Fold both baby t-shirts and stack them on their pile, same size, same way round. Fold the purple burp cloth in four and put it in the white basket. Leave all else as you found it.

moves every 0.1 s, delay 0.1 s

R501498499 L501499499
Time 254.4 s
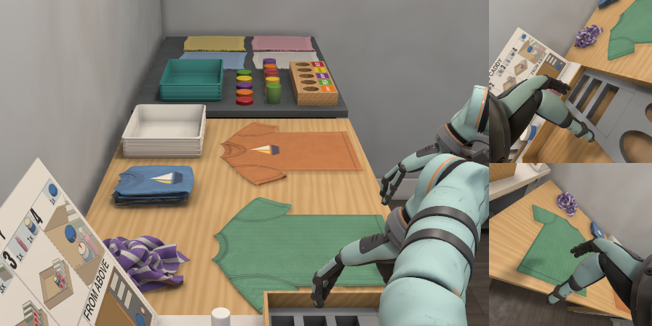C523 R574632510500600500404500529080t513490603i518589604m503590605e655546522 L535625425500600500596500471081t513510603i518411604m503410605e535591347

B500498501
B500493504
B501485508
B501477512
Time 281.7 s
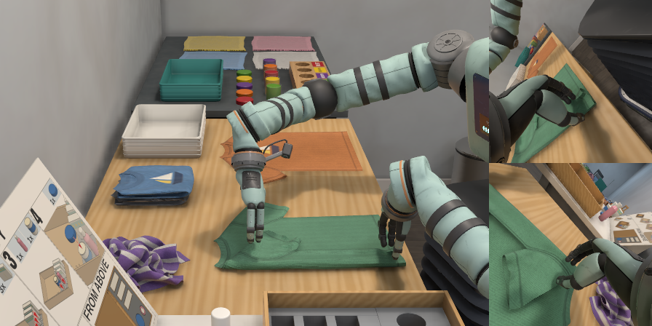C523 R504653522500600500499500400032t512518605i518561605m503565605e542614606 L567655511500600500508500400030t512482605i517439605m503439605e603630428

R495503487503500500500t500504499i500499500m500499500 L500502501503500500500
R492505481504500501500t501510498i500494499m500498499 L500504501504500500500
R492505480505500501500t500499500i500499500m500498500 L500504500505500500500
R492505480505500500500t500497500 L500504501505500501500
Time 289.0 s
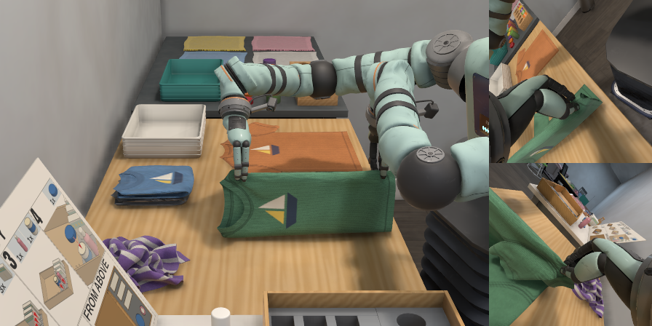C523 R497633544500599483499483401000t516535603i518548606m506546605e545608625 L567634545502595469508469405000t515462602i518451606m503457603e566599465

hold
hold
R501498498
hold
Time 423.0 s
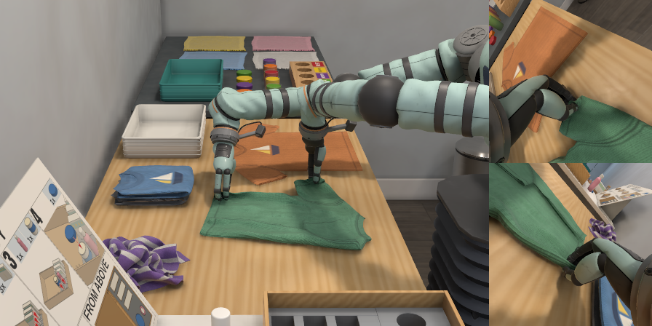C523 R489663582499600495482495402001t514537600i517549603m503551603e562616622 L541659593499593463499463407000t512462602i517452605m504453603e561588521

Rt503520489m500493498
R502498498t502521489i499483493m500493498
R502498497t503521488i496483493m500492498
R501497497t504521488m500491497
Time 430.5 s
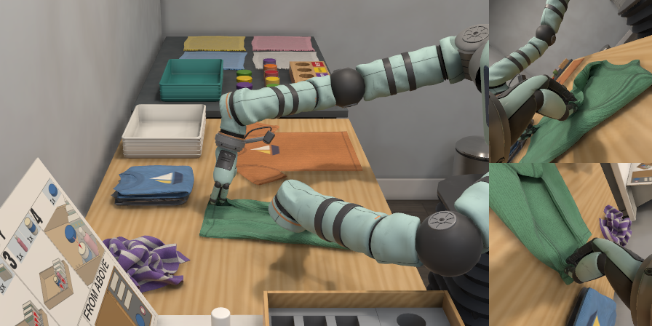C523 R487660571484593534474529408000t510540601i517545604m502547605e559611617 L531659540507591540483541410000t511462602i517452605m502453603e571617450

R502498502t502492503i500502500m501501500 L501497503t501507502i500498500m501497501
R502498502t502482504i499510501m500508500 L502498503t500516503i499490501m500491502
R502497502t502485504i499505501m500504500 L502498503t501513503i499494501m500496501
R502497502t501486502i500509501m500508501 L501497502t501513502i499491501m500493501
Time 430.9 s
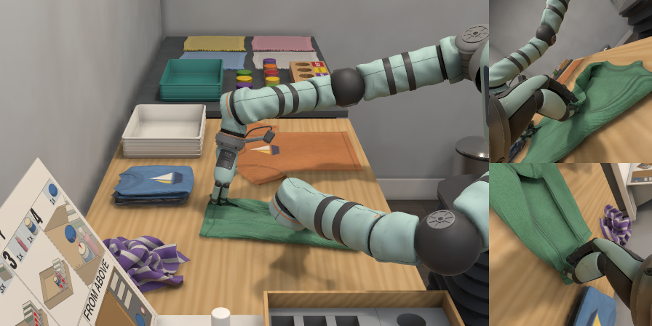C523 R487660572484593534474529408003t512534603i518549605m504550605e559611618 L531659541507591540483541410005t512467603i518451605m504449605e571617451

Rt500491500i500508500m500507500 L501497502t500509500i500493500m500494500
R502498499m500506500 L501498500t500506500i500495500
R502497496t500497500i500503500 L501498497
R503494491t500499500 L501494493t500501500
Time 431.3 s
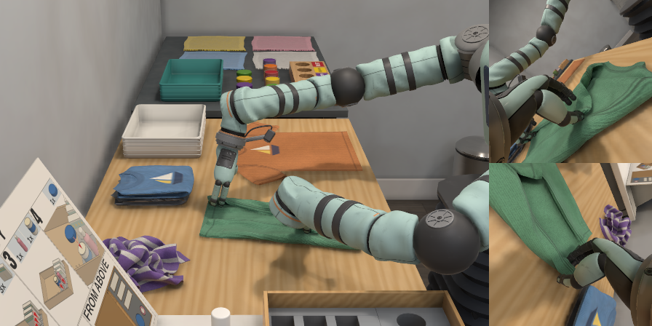C523 R487660572484593534474529408026t513520605i518559605m503558605e559611618 L531659542507591540483541410027t513480605i518441605m503442605e571617451

R503489487 L501489490
R504483487 L500484488
R505480490t500504500i500497500m500497500 L500481488499499500500t500496500i500504500m500503500
R506483497497503498500t501506499i500497499m500499500 L503483492496494499500t500494499i500504499m500502499
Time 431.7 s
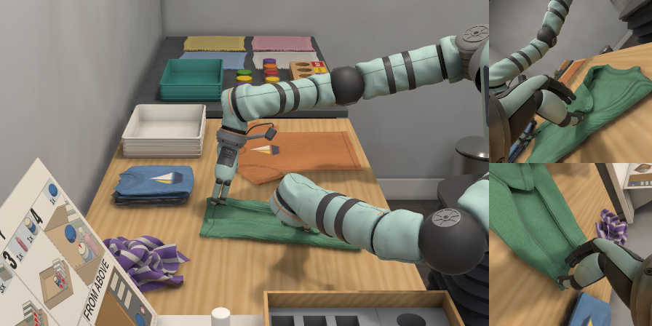C523 R488656567484593534475529408028t512519605i518559605m503559605e559609616 L531655537507591540483541410028t513481605i518441606m503441605e572615448

R506487504493505497500t501517496i500490498m500495499 L507488495493490499500t501483496i500511497m500506498
R506490508491505497500t500502500i500498500m500499500 L509491495491487499500t500497500i500503500m500501500
R507491509491505496500t501510498i500493499m500496499 L508490495491486500500t501490497i500507498m500504499e501472488
R507491508492506496500t499493502i500503501m500500501 L508490496492487500500t500507502i500496501m500499501e500470491
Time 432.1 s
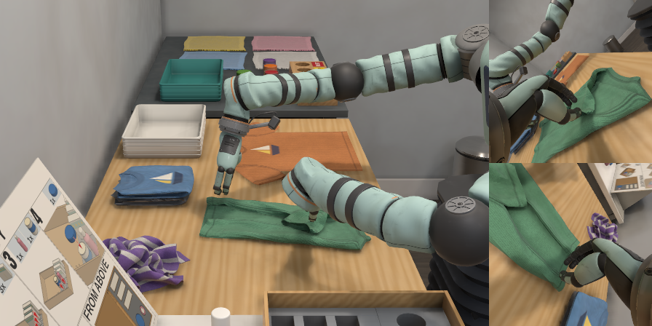C523 R490650568489596527470522407012t513530603i518553604m503556605e559608620 L532650534503595532497532405011t513470603i518449604m503445604e573607442

R506491508492506496500 L509491495492487499500i500496501e500471494
R506491508492506496500 L508491495491487499500
R506491508492506496500t500497500 L508490495491487499500
R506491508492505496500 L508490495491486499500
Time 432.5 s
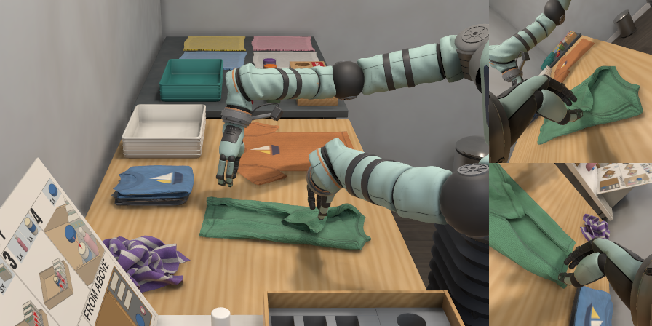C523 R492647570497599515463513408019t512524605i518555605m503556606e561609626 L535646531498598520516520403018t513476604i518445605m503444605e574593438

R507491509492506497500t500504500i500497500m500496500 L508491496492486499500t500496500i500503500m500502500
R512492512494508499500t501504499m500498499 L508493497494486498500t500495500i500504500m500505500
R517494515497510500500t502515496i500491497m500495498 L507495498496486498500i500504500
R520495516498511500500t500502500i500498500m500499500 L507496500497486498500t500492497i500505498m500502499
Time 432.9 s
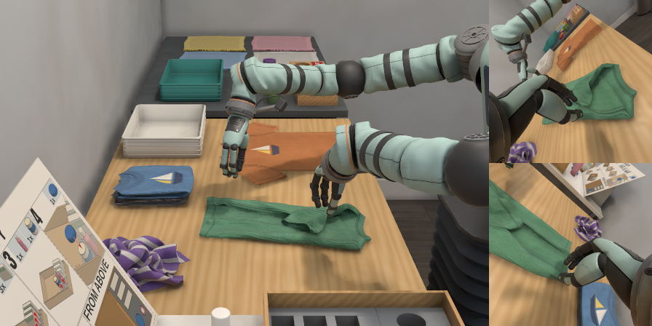C523 R496644574501600504454505411015t513526604i518553605m503554606e564611634 L538643529497600508537508407015t513474605i518447605m503446605e574583438

R520495516499511501500t501510497i500493498m500495499 L507496500498486498500t500499500i500501500m500501500
R519494516499511501500t499495502i500502502m500500501 L507496499498485498500
R519494515498511500500t500504499i500497499m500498499 L506496499497485499500
R520495515498511500500t501513495i499491497m500495498 L506495500498486499500
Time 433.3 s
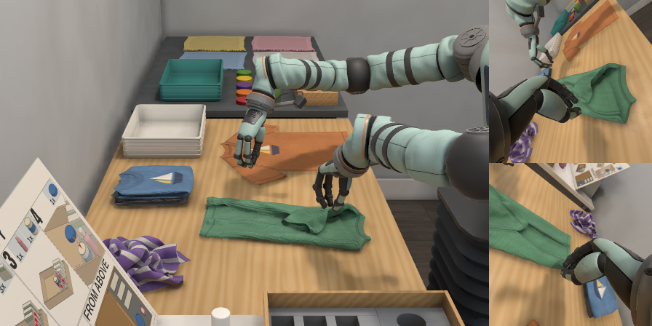C523 R504642581500600502439502420002t514534602i518548604m503550605e571612646 L541642528499600503556504417009t513471604i518450605m503449605e574582438

R519495515499511501500t499496501i500502500m500500501 L506495500498487499500
R512496509m500502501 L504497499498491499500
hold
R501499500500500499500i500502501
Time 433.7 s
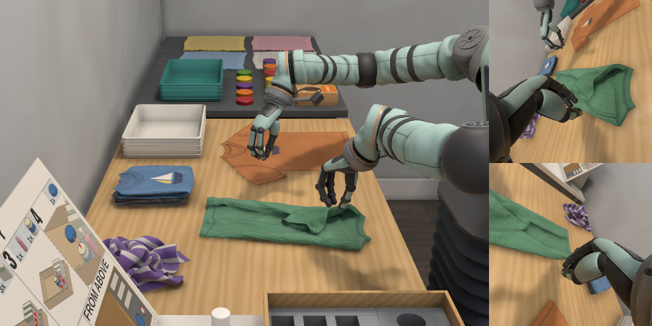C523 R511641587499600500429500430004t513532603i517548604m503549605e577611655 L543641528499600500570500429010t513472605i518449605m504449605e573581439

hold
R503498498500501500500t500496500i500503500m500503500 Lt500503500i500497500m500498500
R515499489500503500500t501491500i500509500m500509500 L499498497500497500500t500505500i500495500m500496500
R529501480500505500500t501490500i500510500m500509500 L496498494500494500500m500496500
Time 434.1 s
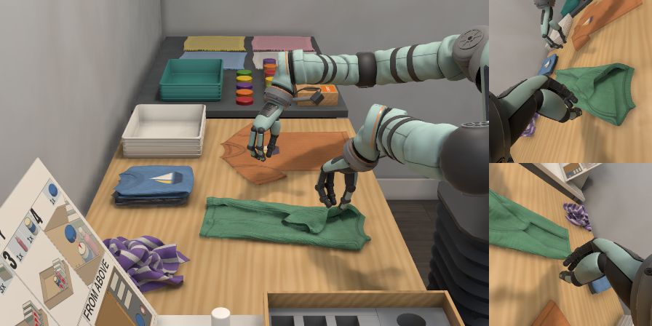C523 R511641586500600500428500430011t512528604i518551605m503551605e577611655 L543641527500600500570500429011t513472605i518449605m503449605e572581439

R534502476500507500500i500507500 L494499492500493500500
R535503475500507500500 L493499492500492500500
R535503475500507500500t500499500 L493499492500492500500
R534503476500507500500t500498500i500502500m500502500 L494498493500493501500
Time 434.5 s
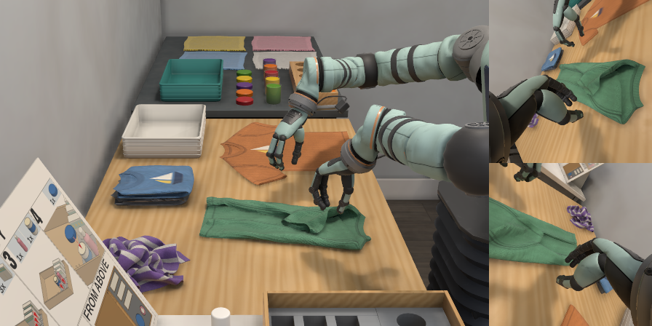C523 R524642577500600500422500437029t513518604i518560605m503560605e578612655 L540641525500600500577500437019t513476605i518444605m503445605e573580439

R530505477499508500500m500502500 L497498496
R525507478499509499500i500502500 L500499499500499500500
R523509479500510499500 L501499500
R523509480500511500500
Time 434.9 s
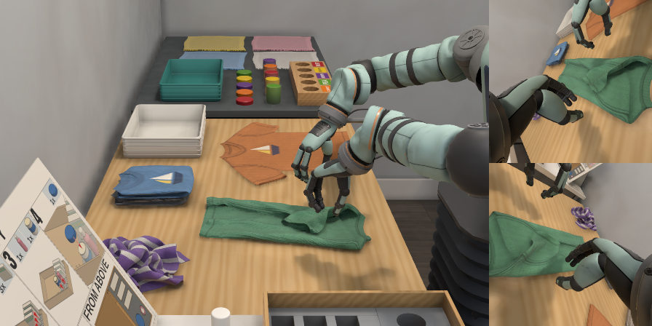C523 R537645566500600500415499448032t513517604i518562605m503562605e575615650 L538641523500600500581500442020t513477605i518444605m503445605e574580438

R523509480500511500500
R521509481500510500500
R514510487500506500500
R506511494
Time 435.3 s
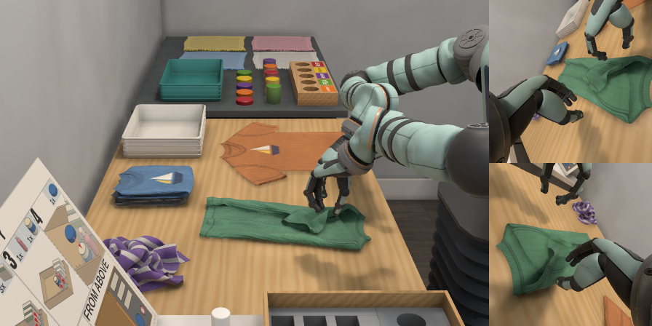C523 R546650558499600500408499462033t513517604i518563605m503562605e571620640 L538641522500600500581500442020t513477605i518444605m503445605e574580438

R502511498
R502510499
R502509498
R500508497
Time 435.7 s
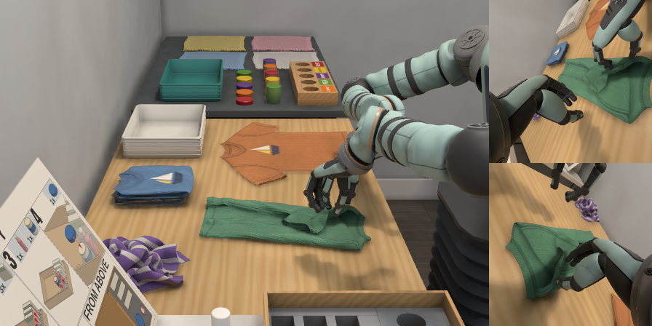C523 R548655556500600500407500464033t513517604i518563605m503562605e572623638 L538641523500600500581500442020t513477605i518444605m503445605e574580438

R499508497
R500508497
R501506498
R500505499
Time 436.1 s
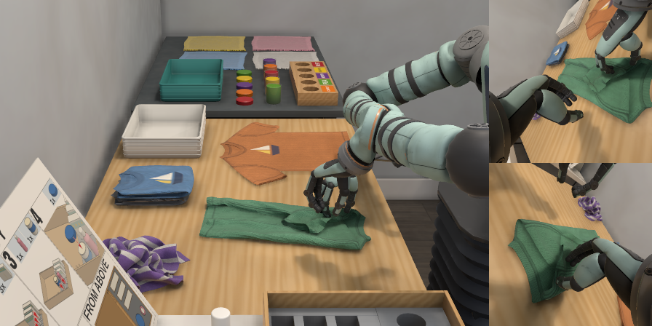C523 R548659554500600500407500463033t513517604i518563605m503562605e573626637 L538641522500600500581500442020t513477605i518444605m503445605e574580438

R500505499
R501504499
hold
R501499500
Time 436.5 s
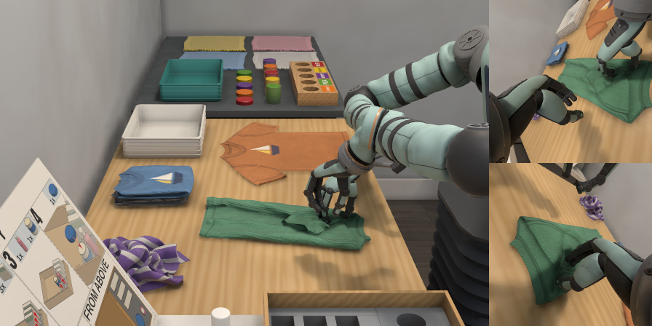C523 R547662554499600500407500463033t513517604i518562605m503562605e573628636 L538641523500600500581500442020t513477605i518444605m503445605e574580438

R501495500
R501490500m500501500
R501487500
R499485502t500501500i500498500m500499500 L499498501500499500500t500503500i500498500m500498500
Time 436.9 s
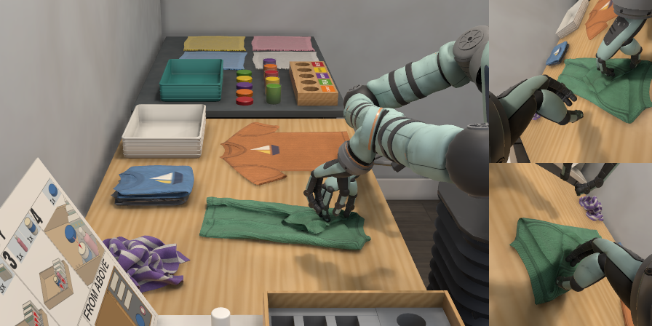C523 R547660553500600500407500463033t513517604i518563605m503562605e573627636 L538641523500600500581500442020t513477605i518444605m503445605e574580438

R492480509498501499500t500508499i500495499m500498500 L489499505501495499500t500505500i500495500m500495500
R484475517496502498500t501517496i500489498m500494499 L478501510503491499500t500505500
R480473522496502498500t500502500i500499500m500499500 L473502512503489499500
R479475522496502499500t500494501i500503501 L473501511503489499500
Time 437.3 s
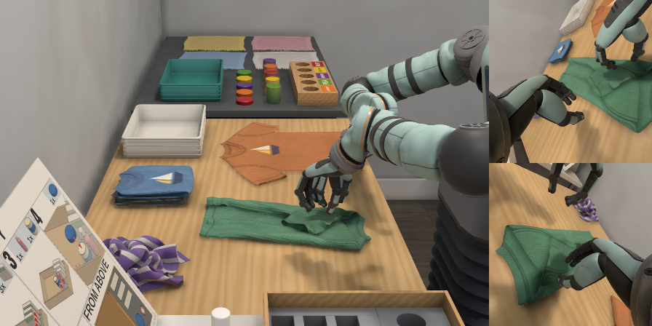C523 R544652557501600497406500465022t513524603i518557604m503560605e572621640 L533641525501600502585500448027t513480605i518440605m503441605e571582441

R477483519497503499500t499491502m500502501 L478500510502491499500
R476490516498504499500 L484501509502494500500
R475494515498504500500 L486501509502496500500e492502511
R475495515499504500500 L486500509502497500500
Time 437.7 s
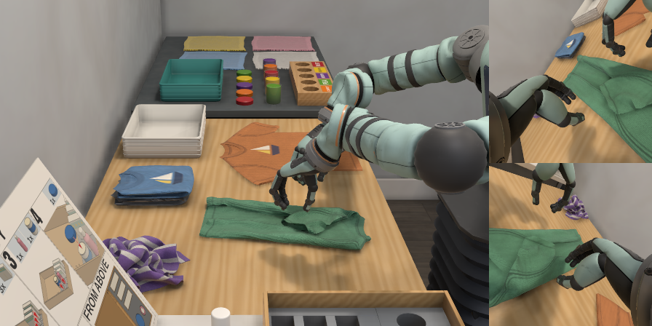C523 R533645565503600492405501469029t513519604i518560605m503561605e573615647 L523642529503600506591500460030t513482605i518439605m503440605e566584447

R475495516499504500500 L486500509502496500500
R476495515499504500500 L487500508503496499500
R486497509 L493499505
L499498502
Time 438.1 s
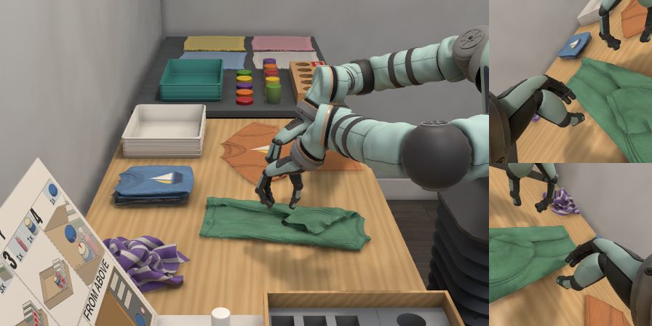C523 R522643572503599490403501474029t513518604i518560605m503561605e574614650 L516643533504599509594500465030t513482605i518439605m503440605e563585452

R501498500500500501500 L501498500500500501500
hold
R499499499t500502500i500498500m500498500 L499499500t500499500i500501500
R487502498500501500500t500505500i500497500 L489502503500499500500t500494499i500503499m500501499
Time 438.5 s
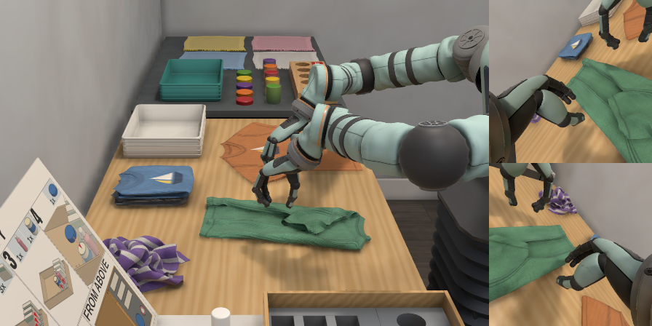C523 R521643573503599490403500475029t513518604i518560605m503561605e574613650 L515643534504599510594500465030t513482605i518439605m503440605e563585453

R475505498499502499500t500501500i500499500 L477505506500498499500t500498500i500502500m500502500
R469506498499502499500 L472506508500498499500t500495499i500503500
R468505498500502500500 L472506508t501492498i500505499m500503499
R469505498500503500500 L472505508500498500500t500502500i500499500m500500501
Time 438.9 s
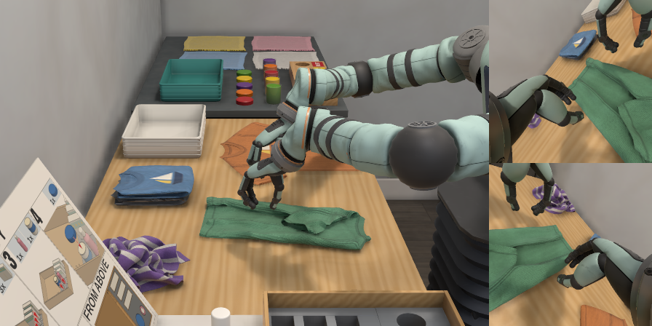C523 R511645572504599489403501477025t513521604i518558605m503559605e571614645 L507646536505599510594498467024t513478604i518442605m503441605e560587458

R469505497500503500500 L472505508i500498500m500499500
R468505498500503500500 L472505507500498500500
R468505498500502500500 L472506507500498499500
R468506498499502500500 L472506508501498500500
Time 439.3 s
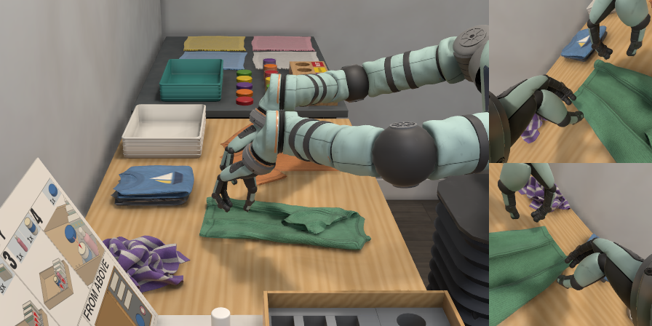C523 R497648572505599489402503481026t512520604i518559605m503559605e566614637 L494649540506599510595497469025t513479604i518442605m503441605e557591468

R470506498499503500500 L473506508501498500500
R478508498500503499500 L480509505500498499500
R486511499501502499500 L487512502499497499500
R489513500501502499500 L490514502499497499500
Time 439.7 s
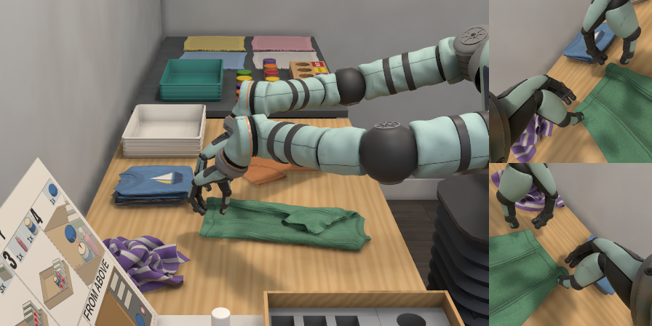C523 R484653571507599488401505484026t512520604i518559605m503559605e562613627 L483653543508599511596495472026t513480604i518441605m503441605e555595480

R491513500500502499500 L492514502499498499500
R495510500500502499500 L496511501
R499507500 L500507500
R502506499 L502504499
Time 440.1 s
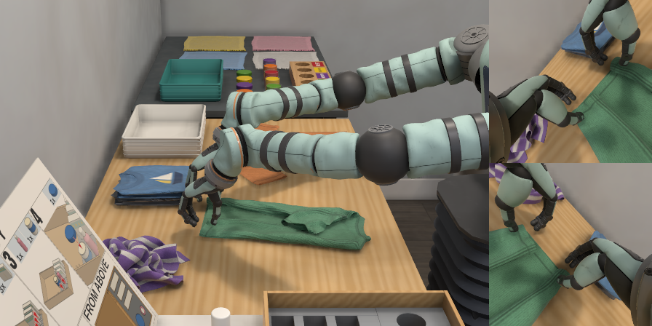C523 R479659571509599488401507487026t512520604i518559605m503559605e561614621 L478659544510599510597492475026t513480604i518441605m503441605e555600489

R502505500 L502504499
R501504500 L502504500
R501504500 L502503500
R502503500 L502502500
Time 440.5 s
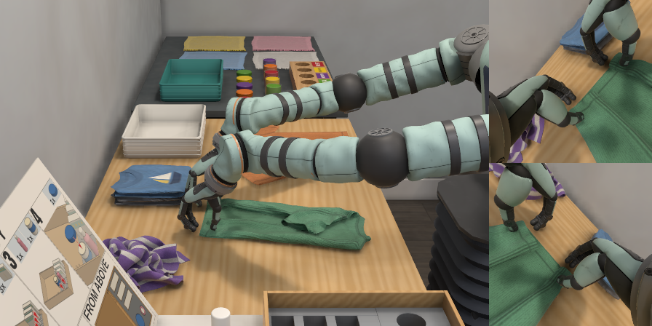C523 R479662571509599489401507487026t512520604i518559605m503559605e561615620 L478662544510599510597493475026t513480604i518441605m503441605e555601489

R502502500 L502502499
hold
Lm500500501
hold
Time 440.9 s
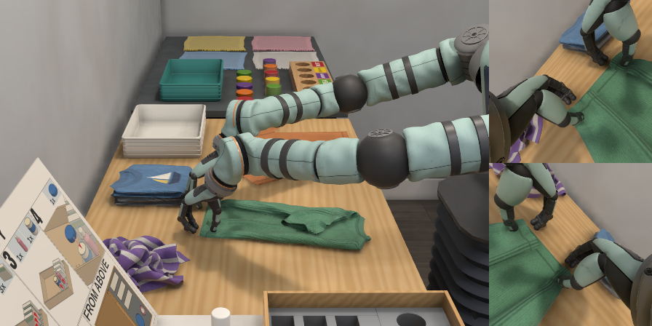C523 R479663571508599489401507487026t513520604i518559605m503559605e561616620 L478663544509599510597493475026t513480604i518441605m504441605e555602490

Lt500500501m500501501
Rt500502500i500498500m500498500 Lt500498501i500502501m500502501
R502500500t500504500i500497500m500499500 L503501499t500496500i500502500m500501500
R503500500t501512497i500492498m500496499 L504501499t501486497i500509498m500505499
R504500500t502523493i500485496m500492498 L504501499t502476492i499515495m500509498
Rt503525491i499484495m500491497 L504500499t503476491i499515495m500509498
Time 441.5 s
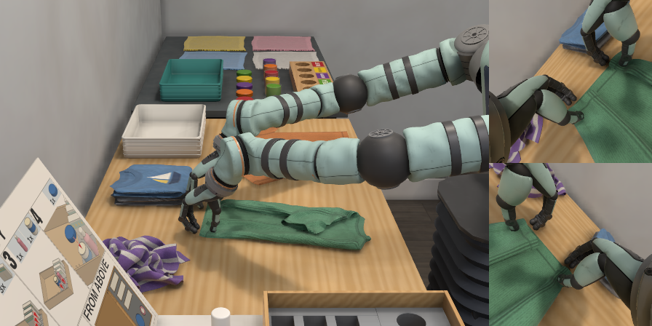C523 R480663571508599489401507487020t513523604i518555605m503557605e562616620 L479663544509599510597493475020t513477604i518445605m504443605e555602489

R503499500t503524489i499485494m500490497 Lt504474486i499517493m500510496
R504498500t503520489i499485493m501491497 L504498499i500516493m500508497
R504498500t503520489i500483492 L505497499t503479488
R504498500t504521489i500482492m500493498 L504498499t504479489i502517493m501507498
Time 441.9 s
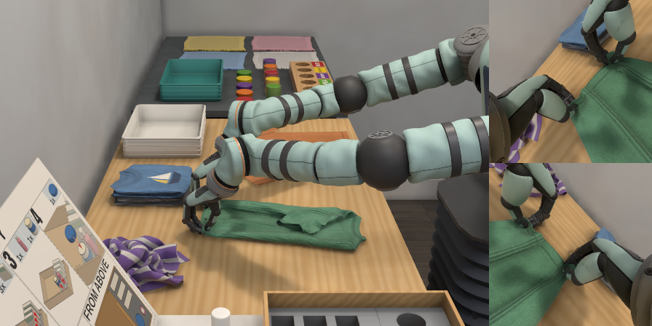C523 R481663571509599489401507487000t513537600i516548603m503548602e562616621 L480663544510599510597493475000t513463600i515452603m503452602e555602488

R504498500i502481492 L504498499t504478488i503518492
R504498500t504522488i501480491m500492497 L504498499t504477487i503519491m501508497
R503498500t503523487i498479490m501492497 L504498499t504477487i502520491
R503498500 L504498499
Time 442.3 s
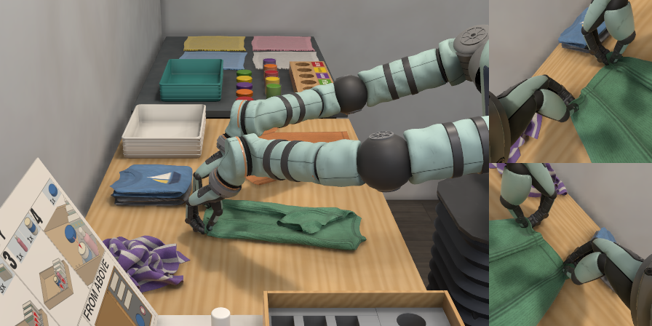C523 R482663571508599489401507487000t514538601i518548604m503546603e562617622 L481663543510599510597493475000t514463601i516452604m504452603e555602486

R503498500i498479490 Lt503476486m500509496
Rt503524486i498478489m500492496 Li499521490
Rm500491496
Lt502477486m499508496
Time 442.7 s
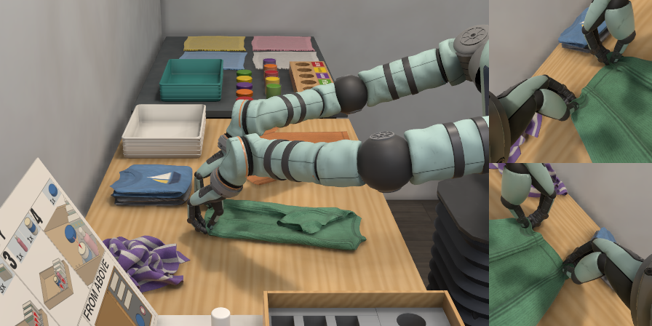C523 R482663571508599489401507487000t514538601i518548605m504545603e563617623 L481663543510599510597493475000t515461601i518452605m505454603e555601486

Rt504525486i499477489 Li499522489
Lt503476486
Rt504526485 Lm501507497
Ri499476488m501491495
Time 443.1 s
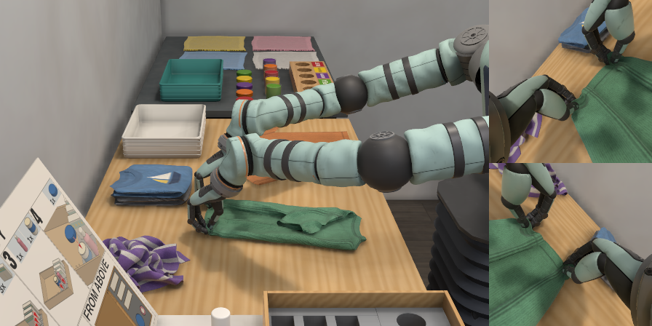C523 R482662571508599489401507487000t514538602i517548605m503545604e563617623 L481663543510599510597493475000t515460601i518452605m503457603e555601486

Li498523489m501507497
Rt504527484m501490495 Li498523488
R502498500 L502498500t502476485
R504495500500499501500 L504495499501500501500t502475485i498524488e499496498
R505492500500499502500i499475487 L505492499501501502500m502506497e499494494
R506490499500499503500 L505490499500501502500
R507489499499499503500 L506489499501501502500m501506496
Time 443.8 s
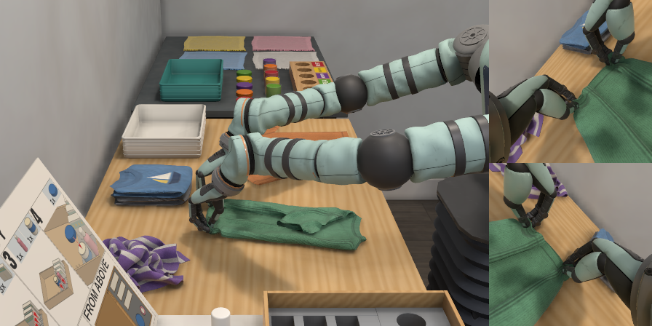C523 R483661571507599489401506486000t514538602i517548606m503544604e563617624 L482661543508599510597495474000t515460601i518452605m503458603e555599483

R509485499499499503500t504528483 L509485498502501503500t502474484m500507496
R512481498499500504500 L511481497502502504500
R513480497499500504500 L512480497502502505500
R513480498498500504500m502490495 L513480497502502504500i499525487
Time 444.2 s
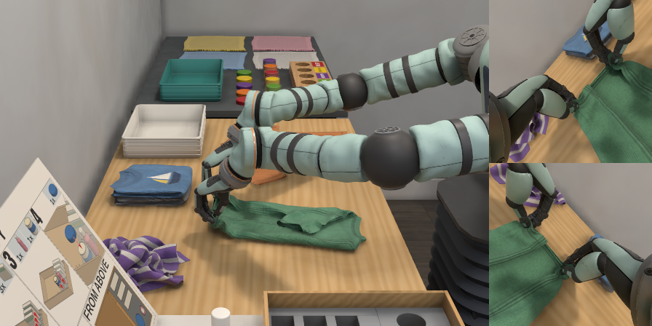C523 R486655571502599488401500485000t514538602i517548606m503543604e565617629 L484656542504599512596500472000t515460602i517452606m504458603e555596477

R513480498498500504500 L513480497502502504500
R513481498499500504500 L512481497502501504500
R514483498499500504500 L514483497502501504500
R515484497499500504500 L515484497501501504500
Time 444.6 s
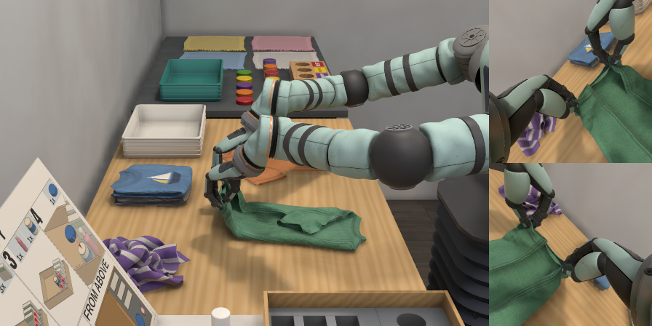C523 R491647570495599486401493486000t516538603i518548606m507544605e566616635 L489647541497599515595507470000t515460602i517452606m504458603e557592468

R516484497499500504500 L516484497501501504500
R516484496499501504500e502497508 L516484497502501504500m500507496
R516485496499501505500 L515485496502500504500
R516485497500500505500 L515486496501500504500
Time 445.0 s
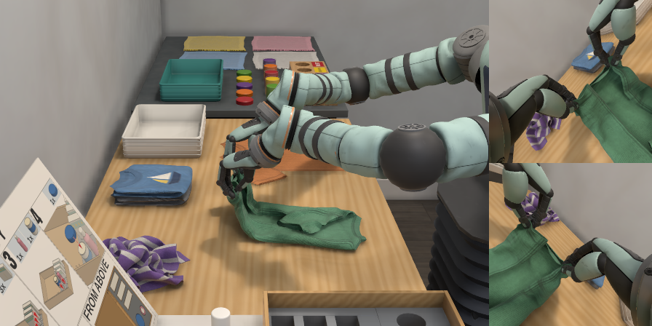C523 R498641568489598484402486487000t516538603i518548606m507544605e568616639 L495641540491598518594514469000t515460602i517452606m504458603e559589461

R516484497500500504500 L515485497501501504500e505492490
R514486498499501503500 L514486498501501503500
R509491498499500502500 L509491498
hold
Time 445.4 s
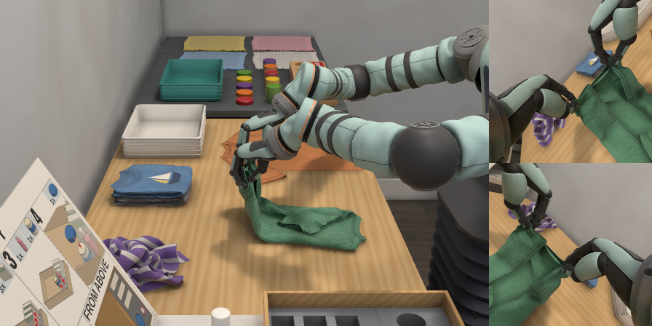C523 R504635567482597484403480488000t516538602i518548606m507544605e569615641 L501635539485597519593521469000t515460602i517452606m503460602e561586456

L501499500500500500500
L501499500
L501498500
hold
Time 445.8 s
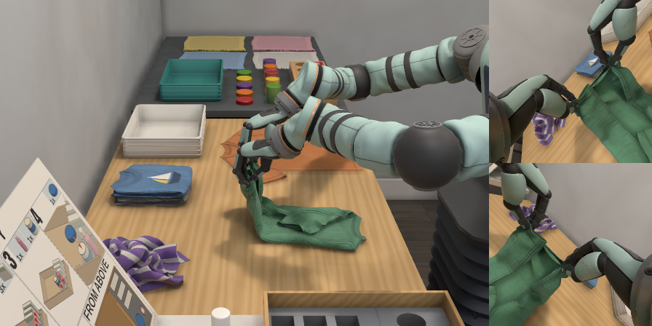C523 R504634567481597483403479487000t516538602i518548606m507544605e569615641 L502635538485597519593521469000t515460602i517452606m503460602e562586455

hold
hold
B493501500
B479503500
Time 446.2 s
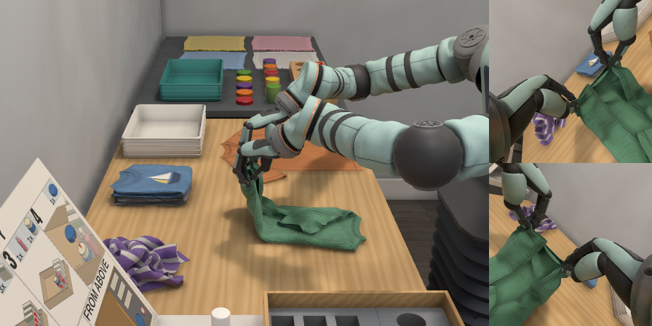C523 R504634567481597483403479487000t516538602i518548606m507544605e569615641 L502634538485597519593521469000t515460602i517452606m503460602e562586455

B465506501
B455507501
B453507501
B459507501
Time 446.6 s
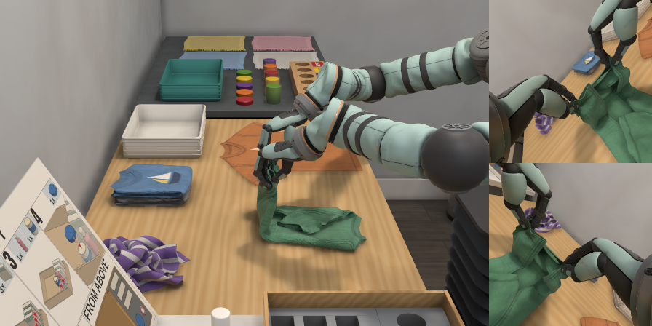C523 R518634564481597483403479487000t516538602i518548606m507544605e583615639 L515634536485597519593521469000t515460602i517452606m503460602e575586452

B472505500
B487502500
hold
L496501501500500500500
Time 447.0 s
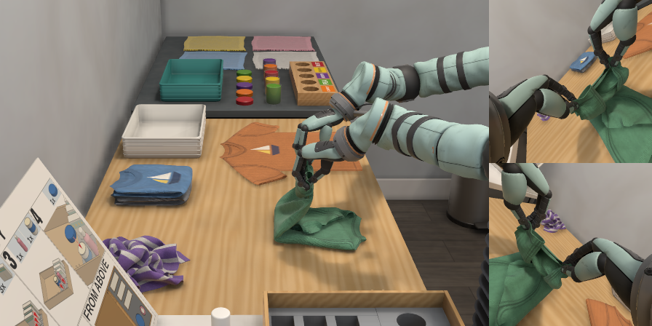C523 R532634561481597483403479487000t516538602i518548606m507544605e595615636 L529634533484597520593521469000t515460602i517451606m503460602e588586451

hold
hold
hold
L503498500
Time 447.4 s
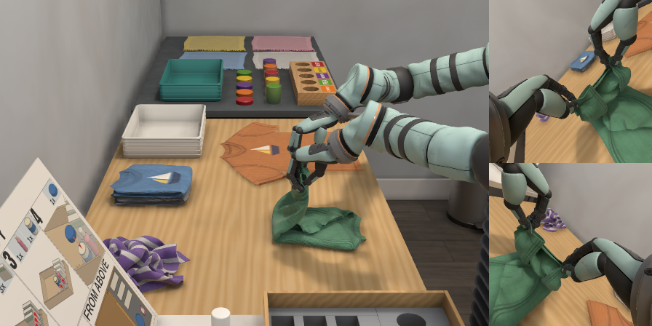C523 R530634562482597483403479487000t516538602i518548606m507544605e595615637 L527635533485597520593521469000t515460602i517451606m503460602e588586450

hold
hold
hold
hold
